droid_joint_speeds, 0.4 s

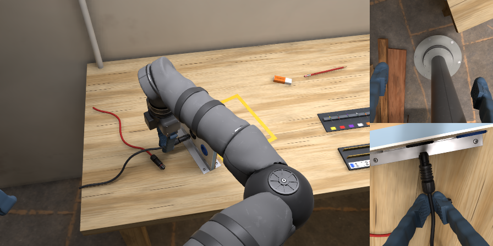R joints 89 55 -95 93 -122 101 -110, 556 -350 926, 0 0 -100, -90 -44 0, 5. L joints 116 15 -86 114 -98 109 -142, 339 -26 1138, 0 0 -100, -44 -90 0, 124. Camera 96 -380 1638, 60 -3 -80, -4 -100 0

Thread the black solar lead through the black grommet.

[0.00, -0.01, 0.00, -0.01, 0.01, 0.00, -0.01, 1.00, 0.00, 0.00, 0.00, 0.00, 0.00, 0.00, 0.00, 0.00]
